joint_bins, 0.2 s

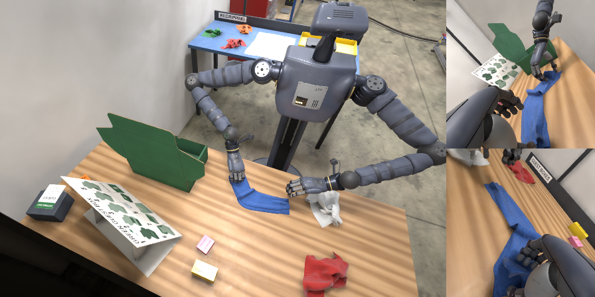R joints 38 74 -80 127 25 -35 44, 384 -225 23, 4 3 -100, 82 56 5, 44, tips 15 18 124, 21 77 125, 4 76 125, -12 77 122, -28 78 109. L joints 67 53 -100 113 109 -12 -48, 430 45 93, 10 -41 -91, -23 88 -42, 56, tips 15 -12 124, 21 -83 125, 4 -83 125, -13 -83 122, -28 -84 109. Torso joints 724. Base. Camera 1003 -134 962, -62 -18 -76, -30 95 2

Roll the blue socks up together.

128 128 128 128 128 128 128 117 128 128 128 128 128 128 128 128 128 128 128 128 128 128 128 128 128 127 128 128 128 129 149 128 128 128 128 128 128 128 128 128 128 128 128 128 128 128 128 128 128 128
